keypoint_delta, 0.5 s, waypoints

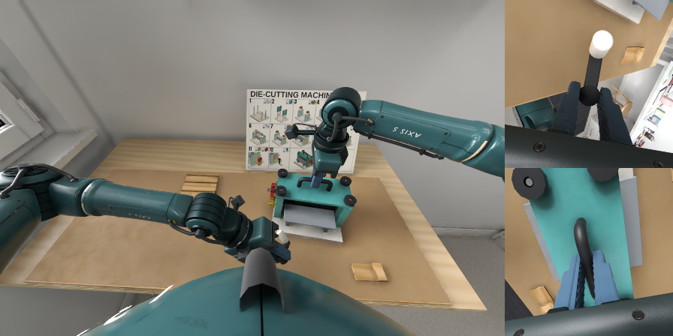R 167 379 331, 0 100 0, 18 0 98, 11. L 64 444 162, 69 71 -8, 71 -70 -4, 21. Base. Camera 540, 0 71 71, 100 0 0

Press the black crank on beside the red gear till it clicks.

R500499500501500511497500489 L433509592499499505536463476 B500500500
